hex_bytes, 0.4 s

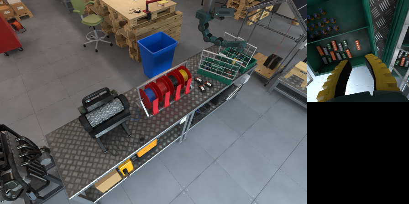R 1013 1308 1644, 0 100 0, 52 0 86, 34. Base. Camera 1492, 0 79 61, 100 0 0

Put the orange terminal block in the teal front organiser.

done
